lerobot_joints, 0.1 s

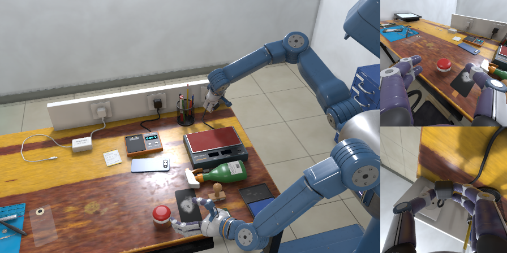R joints 164 65 96 -96 -82 -20, 438 -631 90, -11 -51 -85, 82 45 -37, 29, tips 0 -22 144, 12 24 146, -12 24 146. L joints 132 -16 89 122 -51 -48, 714 -46 150, 58 -75 -31, -79 -61 0, 86, tips 0 52 146, 12 -51 147, -12 -51 147. Torso joints 559. Camera 864 622 1061, -19 -74 -64, -97 25 -1
{"right_j1.pos": 164.5, "right_j2.pos": 64.6, "right_j3.pos": 96.3, "right_j4.pos": -96.5, "right_j5.pos": -82.5, "right_j6.pos": -19.9, "right_grip.pos": 23, "right_thumb_x.pos": 0.0, "right_thumb_y.pos": -22.3, "right_thumb_z.pos": 144.1, "right_index_x.pos": 11.5, "right_index_y.pos": 24.0, "right_index_z.pos": 145.9, "right_middle_x.pos": -11.5, "right_middle_y.pos": 23.9, "right_middle_z.pos": 145.9, "left_j1.pos": 132.1, "left_j2.pos": -15.6, "left_j3.pos": 89.1, "left_j4.pos": 122.3, "left_j5.pos": -51.3, "left_j6.pos": -48.0, "left_grip.pos": 68, "left_thumb_x.pos": 0.0, "left_thumb_y.pos": 52.3, "left_thumb_z.pos": 145.6, "left_index_x.pos": 11.5, "left_index_y.pos": -50.8, "left_index_z.pos": 146.9, "left_middle_x.pos": -11.5, "left_middle_y.pos": -50.8, "left_middle_z.pos": 146.9, "t1.pos": 558.7}

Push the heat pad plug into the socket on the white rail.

{"right_j1.pos": 164.5, "right_j2.pos": 64.1, "right_j3.pos": 98.2, "right_j4.pos": -98.3, "right_j5.pos": -83.6, "right_j6.pos": -27.4, "right_grip.pos": 12, "right_thumb_x.pos": 0.0, "right_thumb_y.pos": 13.2, "right_thumb_z.pos": 124.4, "right_index_x.pos": 11.5, "right_index_y.pos": -7.1, "right_index_z.pos": 132.9, "right_middle_x.pos": -11.5, "right_middle_y.pos": -7.2, "right_middle_z.pos": 132.9, "left_j1.pos": 132.1, "left_j2.pos": -15.5, "left_j3.pos": 89.0, "left_j4.pos": 122.3, "left_j5.pos": -51.3, "left_j6.pos": -48.0, "left_grip.pos": 68, "left_thumb_x.pos": 0.0, "left_thumb_y.pos": 52.6, "left_thumb_z.pos": 145.5, "left_index_x.pos": 11.5, "left_index_y.pos": -51.2, "left_index_z.pos": 146.9, "left_middle_x.pos": -11.5, "left_middle_y.pos": -51.2, "left_middle_z.pos": 146.9, "t1.pos": 558.8}
